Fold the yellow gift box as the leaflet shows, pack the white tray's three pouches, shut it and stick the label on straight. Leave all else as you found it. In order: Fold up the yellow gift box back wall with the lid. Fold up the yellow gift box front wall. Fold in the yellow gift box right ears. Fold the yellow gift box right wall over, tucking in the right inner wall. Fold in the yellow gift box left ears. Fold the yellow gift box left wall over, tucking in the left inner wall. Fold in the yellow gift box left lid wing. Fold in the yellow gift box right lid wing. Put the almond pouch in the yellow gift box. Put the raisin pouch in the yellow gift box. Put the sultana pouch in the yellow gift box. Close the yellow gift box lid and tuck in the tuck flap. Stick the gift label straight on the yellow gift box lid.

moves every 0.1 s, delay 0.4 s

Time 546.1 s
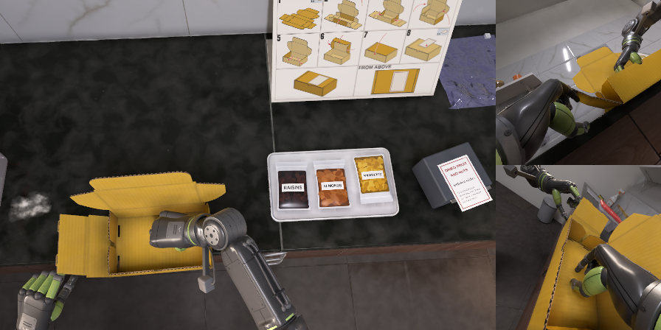C571 R458745288486599502402486510006t515532624i515562625m506543574r490540566l479539559e525706224 L410735274540547579478588459030t515485625i515423625m506456574r490460566l479461560e331716178

L514496511494508505500i500499500
L513497511493509505500
L510500509492512507500
L507501507491514509500
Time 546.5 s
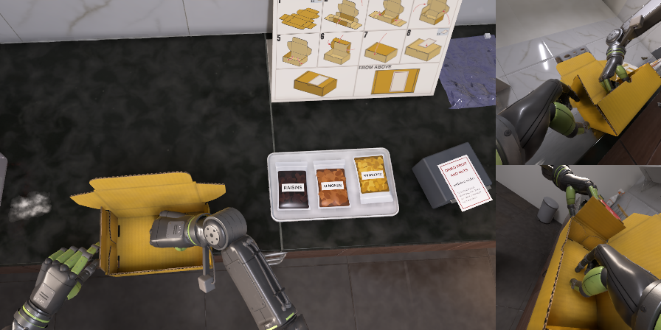C571 R458745288486599502402486510006t516532624i515562625m506543574r490540566l479539559e525706224 L423731280548558566465581454030t515485625i515423626m506457574r490460566l479461560e334715191

L505501506491514510500i501499500
L504501506491514510500
L505502505492514511500t501499500i501500500
L505502504493513513500
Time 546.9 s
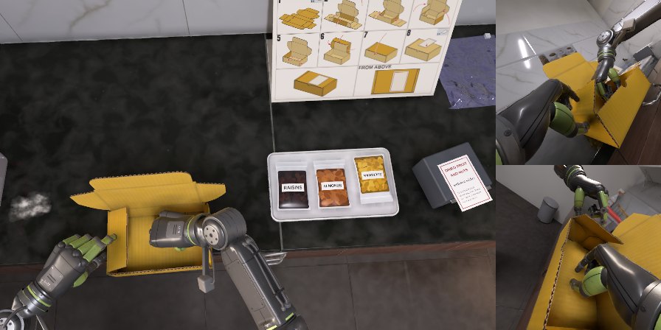C571 R458745288486599502401486510006t516532624i515562625m506543574r490540566l479539559e525706224 L427730283552568553452574452031t515485625i514421626m506456574r490460566l479461560e332702204

L505502504492513513500t501495499i501505499m500500499r500500499l500500499
L504502504493513512500t501492499i501508499m500500497r500500497l500500497
L504502502495511511500t500492499
L504502501496510511500t500492500i501507500m500500497r500500497
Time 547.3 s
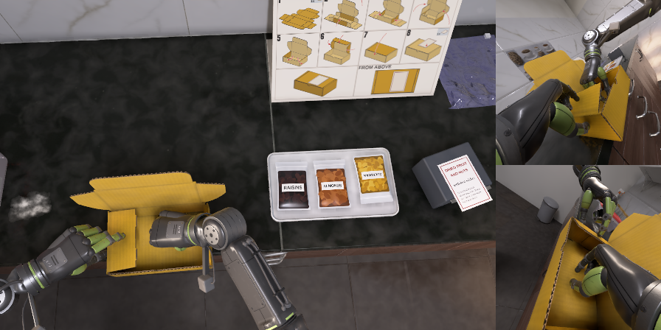C571 R458745288486599502402486511006t516532624i515562625m506543574r490540566l479539559e525706224 L429731284549581533432559456033t515486625i515420626m506456574r490460566l479461560e333683217

L504502502496509511500i500505500m500500497r500500497l501499498
Rt497494502 L504502502497509510500t500495500i500503500m500500497l501499498
L505502502497509510500t499497500i500501500m500500497r500499498
L505503501497510510500t499498499i500499500m500500499
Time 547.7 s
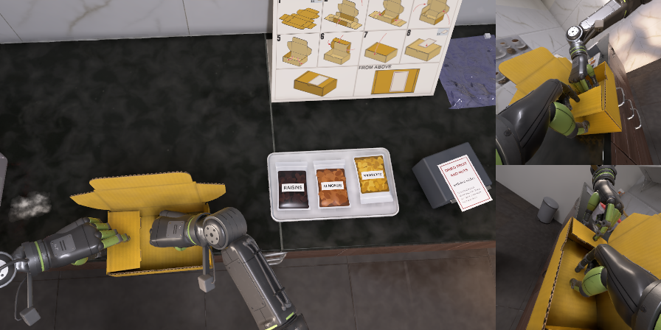C571 R458745288486599502402486511006t516532624i515562625m506543574r490540566l479539559e525706224 L430733285539590517417543465027t516483624i515424625m506456572r490460563l478461557e339671226

Rt497494501 L504503501498510510500t499499499m500500501r500499500
L503504501498510510500t499499500r500500501l500500501
L503504500498510510500i500499500m500500502r500500502
Rt497493501 L503504500499509509500m500500502r500500502l500501502
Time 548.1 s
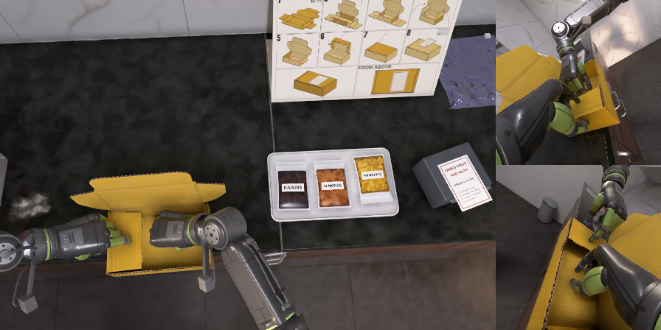C571 R458744288486599502402486510006t516532625i515562625m506543574r490540566l479539559e525706224 L431733285527596508407528475025t516482625i515427625m506456568r490460561l479460555e346664232

Lm500500502r500500502
L501501500500501502500i500501500m500500502
L500501500r500500501l500500501
Rt497492502 Lr500500501
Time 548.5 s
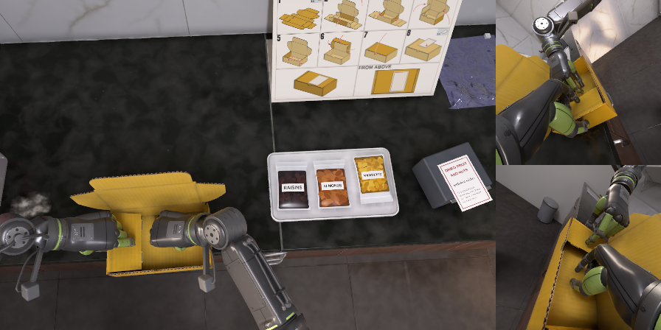C571 R458745288486599502402486511005t516532624i515562625m506543574r490540566l479539559e525706224 L431735285514599502402514489026t515482625i515425625m506456570r490459562l479460556e353660236

Lt500499500
L500502501500500502500t500500499i500501500r500500499
L499504501499500503500t500494499i501505500m500500502r500500502l500500501
L499505502499500504500t500492499i501507500m501500500r499500500l501500500
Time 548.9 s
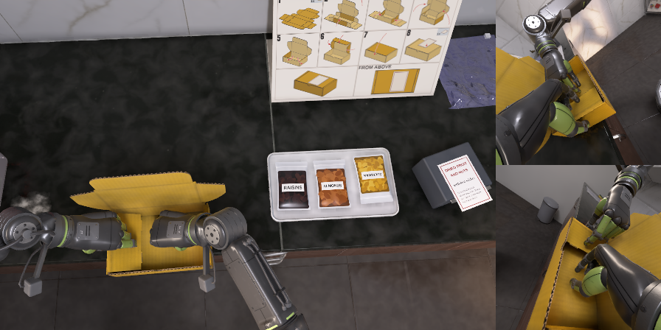C571 R458745288486599502402486511006t516532624i515562625m506543574r490540566l479539559e525706224 L431735285510599501401510492027t515482625i515424625m506457572r490459564l478461558e354660237

L499505502500500504500i501507499m500500499
L499504502500500504500t500494499i501507499r500500498l500500499
L498504502500500503500t500494499i500506499l500500499
L497504502500500502500
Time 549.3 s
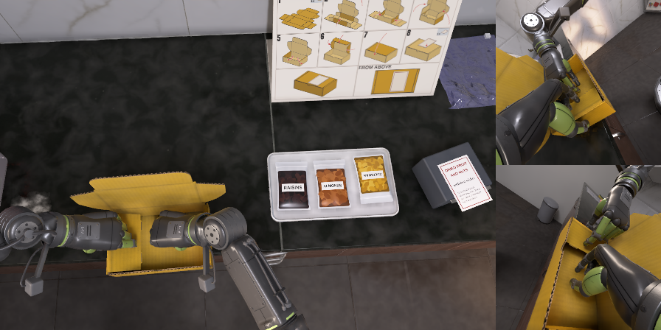C571 R458745288486599502402486511006t516532624i515562625m506543574r490540566l479539559e525706224 L431736285506600500401506492023t516479624i515426625m506457573r490460565l479461558e356659238

L496503501i500506499
L496503501500499501500i500506499
Rt497491502 L496503500i500507499
L496502500500500501500t499497500i500506499
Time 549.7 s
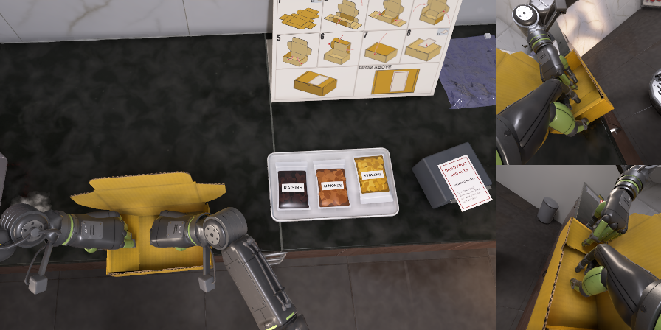C571 R458745288486599502402486510005t516532624i515562625m506543574r490540566l479539559e525706224 L430738285502600500400502492019t516477624i516428625m506457571r490460563l479461557e358658238

L495502501t500497500
L494502501i501506499
L493501500t500498500i501507499
hold
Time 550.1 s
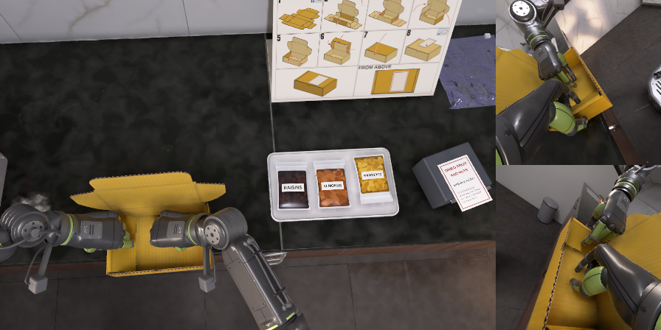C571 R458745288486599502402486511005t516533624i515562625m506543574r490540566l479539559e525706224 L429739285501600500400501492015t516473623i515429625m506457571r490460563l479461557e358658238

Rt496490501 L496502500
Lt500499500
R499500500500500500500 L499500500i500507499
Rt496490502 Lt500499500
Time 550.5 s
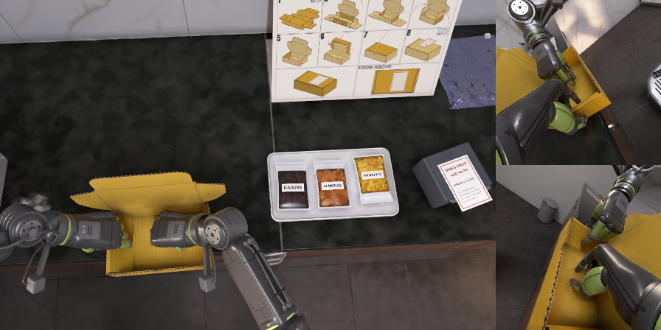C571 R458745288486599502402486511005t516533624i515562625m506543574r490540566l479539559e525706224 L427739285500600500400500492013t516470623i516429625m506456571r490460563l479461557e357658238

Lt500499500i500507499
R501501498t499496501 Lt500498500i501506499
Rt500497501
R502503498t501498501 Li501507499
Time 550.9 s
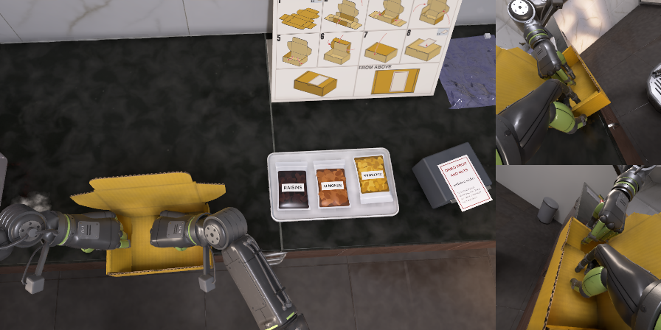C571 R458744288487599502401487510010t514528625i515562625m506543574r490540566l479539559e525705224 L427739285500600500400500492011t516469623i515431625m506457570r490460563l479461557e357658238

R503509496t501499501 L498500498
R505515494t501499500 L497501497t500498499i500507499
R504516494t502499500 Lt500497499
Rt504497501
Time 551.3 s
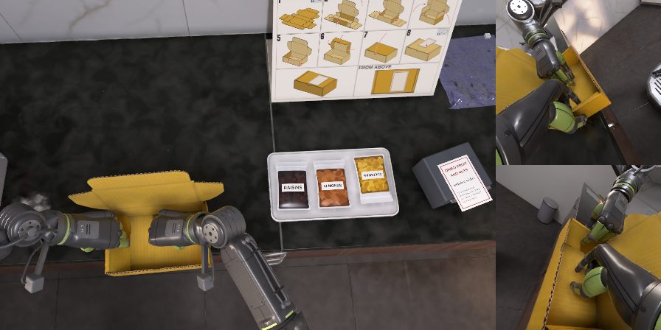C571 R458744289486599502402486510011t513527625i515562625m506543574r490540566l479539559e525706224 L427739285500600500400500492010t516469623i516431625m506457571r490460563l479461557e357658238

Li501507499
Rt506495502
hold
Rt506494502 Li501507499
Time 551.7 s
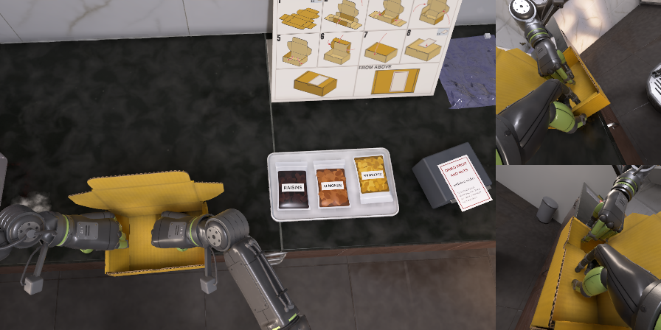C571 R459745288486599503402486511005t511533623i515562625m506543574r490540566l479539559e526706223 L427739285500600500400500492008t515468623i515432625m506457571r490460563l479461557e356658238

Lt500497499i501508498
Rt506494503 L498500499t500495499i501509498m500499500l500500499
L498499499t500494499i501510498m500500499r500499499
Rt507493503 L498498499t501493499i501511498
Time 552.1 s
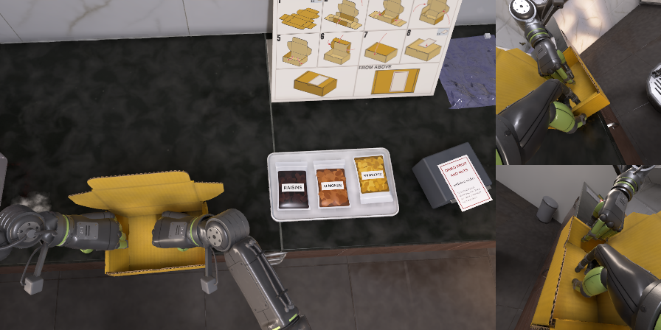C571 R459745288486599503402486511004t512534623i515562625m506543574r490540566l479539559e526706223 L427739285500600500400500492008t515468623i515433625m506457570r490460563l479461557e356658238

Lt501492498i502512497
L498498499t501491498i502514496r500500499l501499499
Rt507493502 L498497499500500498500t501489497i502516495m500499499
Rt507492502 L497496499501500493500i502517495
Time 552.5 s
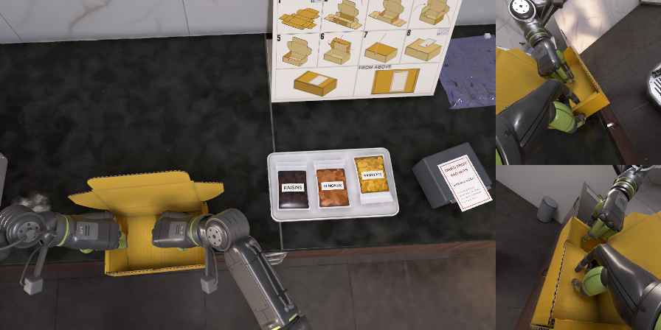C571 R459745288486599503402486511004t512533624i515562625m506543574r490540566l479539559e526706223 L427739285500600500400500492005t515466623i515434625m506457569r490459562l478461556e356658237

L496496499501500489500t502487496i503519494r500500499
Rt507492502 L495496499501500488500t502486495i503519494l500500499
Rt508492502 L497496500501500492500t502485495i503521493m500500499
L501496500500500500500t502484494i504522492r499500499
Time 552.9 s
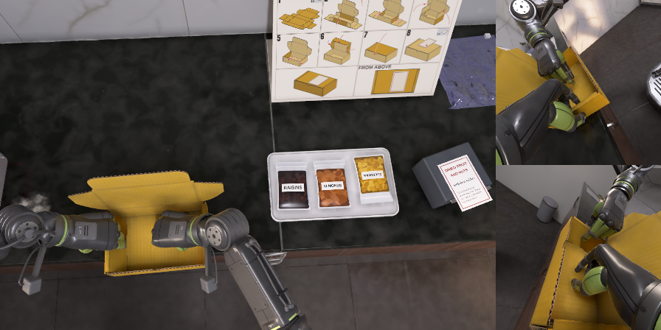C571 R459744288486599503402486511005t513533624i515562625m506543574r490540566l479539559e526706223 L426738285502600500400502492004t515465623i515435625m506456569r490459561l479460555e354659236

Rt508491502 L504496501500499505500t502483494i504523492
L505497501500499507500t502481493i504524491r500499499l500500499
Rt508491501 L504497500500500506500t502479492m500500499r500499499
Rt508490501 L503498500t502476490i504523491
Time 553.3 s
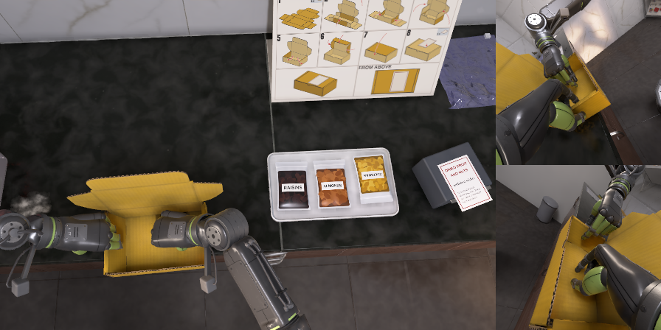C571 R459745288486599503402486511005t513533624i515562625m506543574r490540566l479539559e526706223 L426738284515599501401515492003t515464623i515436625m506456568r490459561l479460555e350663235

L502498501500500501500
Lt502474489i504524490r500500499l500499499
Rt509491503 Lt503473488i505525489m500500499
L501499499500500501500i502526488r500500498
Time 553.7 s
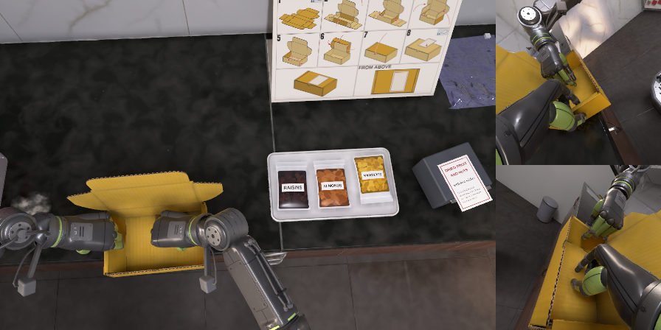C571 R459745288486599503402486510005t514532623i515562625m506543574r490540566l479539559e526706223 L426738285506600501400506492004t516466624i515439625m506456566r490458559l478460554e353660236

L500502498500500504500t498475489i496523489m500499498r500499498l500500499
L500506501500500508500t501478492i501519493m500499498
L500512500499500511500t501481493i499517494m500499498r500499498l500499499
Rt509490503 L499517499499501511500t499483494i496515495
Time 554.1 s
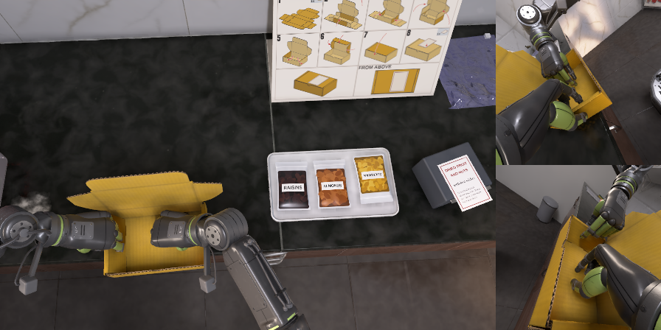C571 R459745288486599503402486510006t514532623i515562625m506543574r490540566l479539559e526706223 L426738285505600500400505492004t518466624i520439625m506456566r490458559l478459553e354659236

L498521501499501508500t500484494i500514495
Rt511490503 L496523501499500506500t501483495i501512496l501500499
Rt512489503 Lt500483495i501511497
Rt512489502
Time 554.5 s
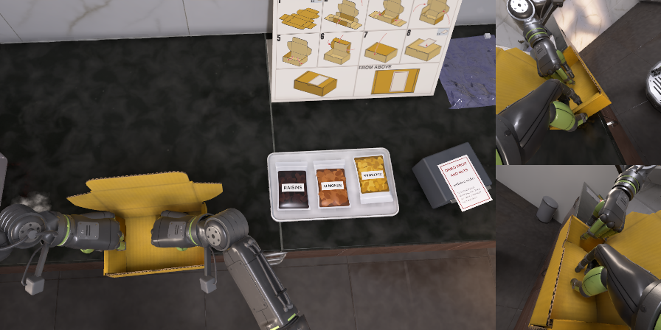C571 R459745288486599504402486510005t513533624i515562625m506543574r490540566l479539559e526706223 L427739284494600500400494492005t516468624i517440624m506455563r490457556l478458552e360655239

Rt512488502 Lt500482495i501509498
Rt513487502
L493515500499500501500t501473491i503518494m500500501r500500501l500500501
L493512500499500500500t504462483i506529486
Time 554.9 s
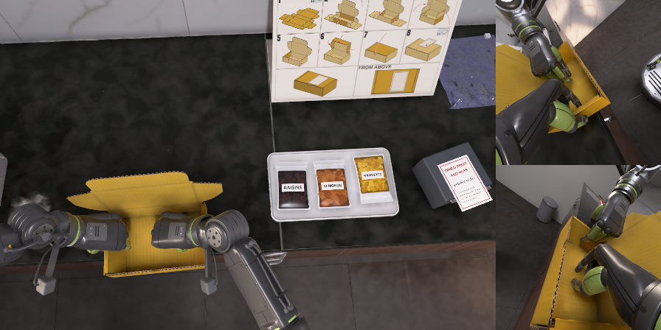C571 R459745288486599504402485510004t513534624i515562625m506543574r490540566l479539559e526706223 L428740285489599500401489492008t516471625i516441623m506455563r490457556l478458551e362654240

Rt513487502 L494508500499500499500t504459481i506531484
Rt513487502 L494504500499500498500m500500499
Rt513487502 L495501500500500498500r500500499l500500499
L496498500500500498500i506532483
L496496500500500496500
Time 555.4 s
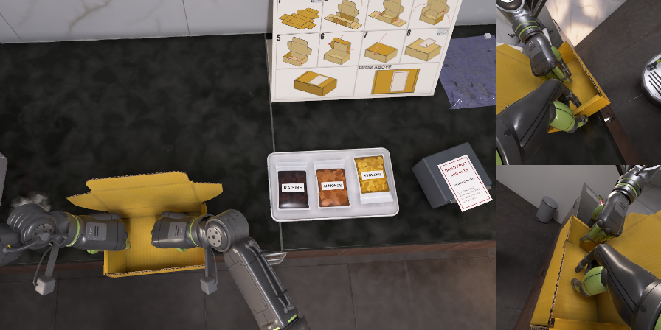C571 R459745288486599504402485510005t514533624i515562625m506543574r490540566l479539559e526706223 L428740285491600500401491492007t516470625i516441624m506455564r490457557l478458552e361655240

L496495499501500492500
L496495499502500489500t504463481i507534482
Rt511487503 L497494500501500487500
L498493500501500487500t503465482i505527485
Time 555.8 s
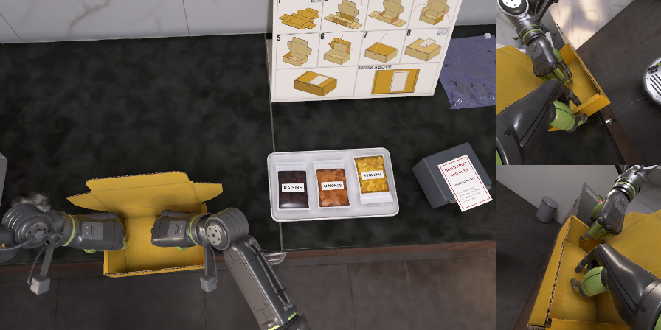C571 R459745289486599504402485510006t516532624i515562625m506543574r490540566l479539559e526706223 L427739285495600499400495492006t516468625i516440624m506455563r490457556l478458551e358656238

L498492501501500487500
Rt510488502 L498492500501500487500
Rt510488502 L498493500501500487500t503464481i505528483
L499493501501499490500
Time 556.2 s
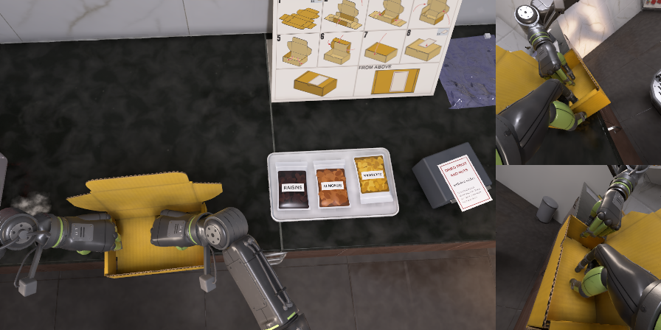C571 R458744289486599504402486510006t516531624i515562625m506543574r490540566l479539559e526706223 L426739284513599501401513492000t517464624i517447623m506454562r490457556l478458551e350664235

Rt509489502 L500493501501499494500
L501494501i506530482
hold
Rt509489502
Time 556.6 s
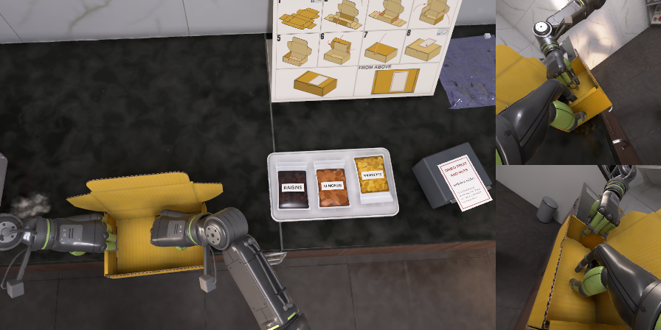C571 R458744289486599503402486510006t516531624i515562625m506543574r490540566l479539559e526706223 L426738284528596502404528493000t517464624i517445624m506454563r490457556l478458551e345671231

Rt508489502
hold
L502495501500500502500
L503496501500500508500
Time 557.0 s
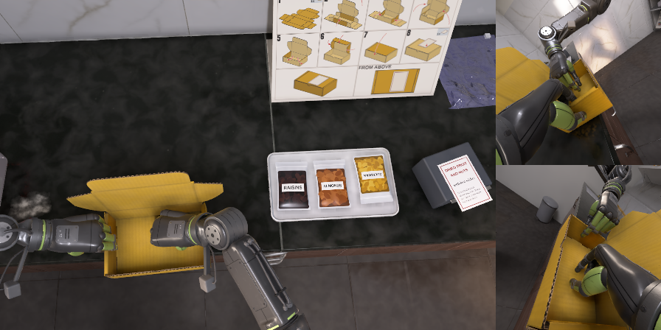C571 R458744289486599503402486510006t516532624i515562625m506543574r490540566l479539559e526706223 L426738284530595502405530492000t517464624i516445624m506455563r490457556l478458551e345672231

Rt508489502 L504497501499500512500
Rt507489502 L504497501499500514500
L504498501499500514500
Rt507489502 L504498501500499514500
L502499501500499511500
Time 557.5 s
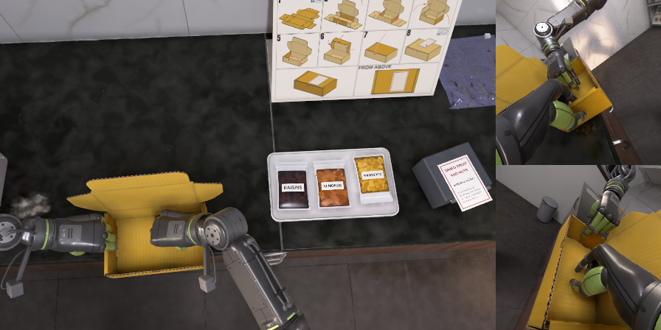C571 R458744289486599503402486510006t516532624i515562625m506543574r490540566l479539559e526706223 L426739284518598501402518492000t517464624i516446624m506455562r490457556l478458551e348667233

L501498501500500506500
hold
hold
L501504501500500505500t503471486i505523487
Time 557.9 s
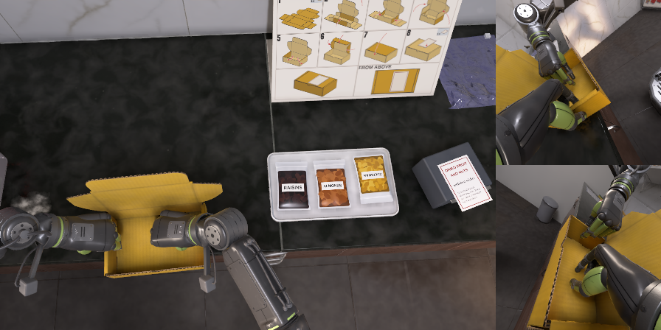C571 R458745288486599503402486510006t515532624i515562625m506543574r490540566l479539559e526706223 L426739284501600500400501492000t517464624i517447623m506455563r490457556l478458551e355659237

L501510501500500510500t502476490i504518491
L500514501499500510500t501479492i503514493
Rt508489502 L499517500499500507500t501481493i502511495
L498517500t500482494i502509497
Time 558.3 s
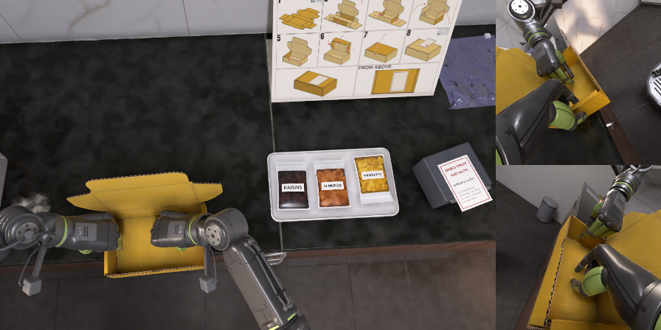C571 R458745288486599503402486510006t515532624i515562625m506543574r490540566l479539559e526706223 L426739285498600500400498492000t517464624i517447623m506455563r490457556l478458551e357657238

Rt509489502 Lt499483494i500507498
Rt510489502 Lt499483495i500506498
Lt499484495
L497512499t499485495i501505498
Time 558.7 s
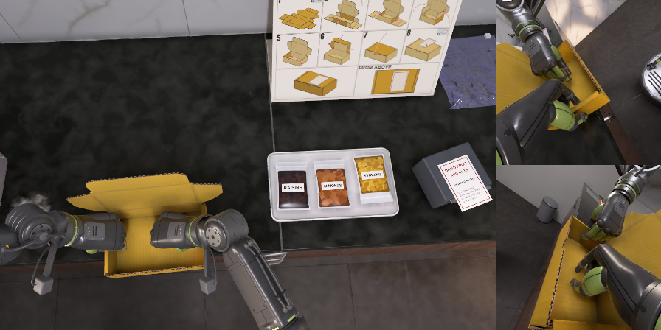C571 R458745288486599504402486510006t514532624i515562625m506543574r490540566l479539559e525706223 L427741285489599500401489492000t518467624i518448623m507454561r490457556l478458551e362655240

R502510496t510489503 L496507499499500497500
R501507496 L494501498500499492500
R501506496t511489503 L493496498500498490500
L493492498500498490500
Rt508489502 L495493497t500487496
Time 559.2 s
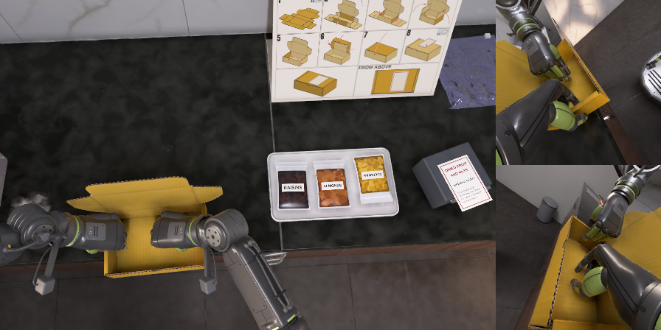C571 R459745288486599503402486510005t514533623i515562625m506543574r490540566l479539559e526706223 L427741285491600500401491492001t517467624i517447623m507454560r490457556l478458551e361655240

L498495498500499497500t500490497i501511496
Rt504490502 Lt501493498i502513495
Rt503491502
Rt502491502 B501500500
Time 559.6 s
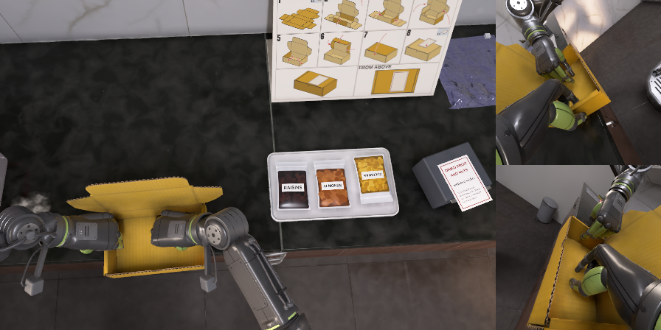C571 R458744288486599503402486510007t519531625i515562625m506543574r490540566l479539559e526706223 L425739285503600500401503490000t516462623i516443625m506455563r490457556l478458551e353658236

Rt501491501 B507499498
Rt500491501 B518497495
R503508499t499490501 B530495492
Rt496490502 Lt501491497 B539494490
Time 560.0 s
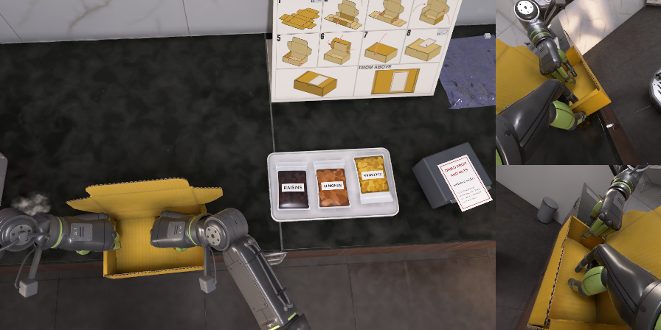C571 R458744288486599503402486510007t519531625i515562625m506543574r490540566l479539559e526706223 L425739285504600500401504489000t516463624i516443624m506455563r490457556l478458551e353659236

Rt494490502 L503500502 B544494489
Rt492490502 L502499501 B542494490
Rt490490502 B537494491
Rt488489502 Lt503489497 B528496493
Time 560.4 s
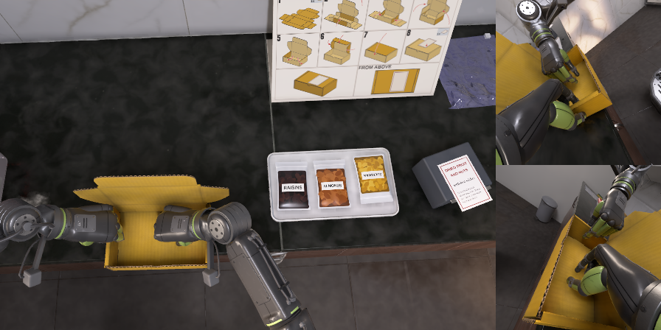C571 R462744295486599502402486512006t524532624i515562625m506543574r490540566l479539559e530707233 L429738293504600501401504491000t515464624i516444624m506455563r490457556l478458551e358659249

Rt487490502 B516498496
Rt485490502
Rt483490501
Rt482491501
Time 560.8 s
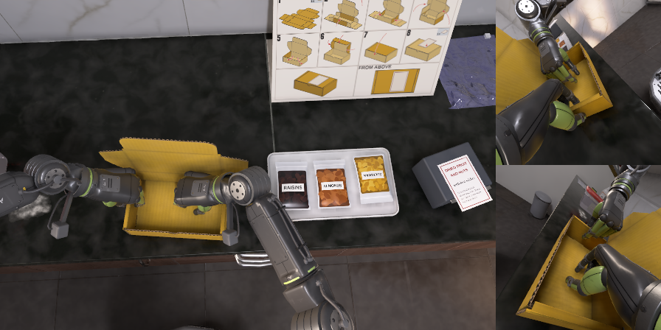C571 R471745313486599502402486515006t526532624i515562625m506543574r490540566l479539559e537706246 L438739312504600500400504494000t515465624i517445624m506455563r490457556l478458551e364658267

hold
Lt504490497
Rt489491500
hold
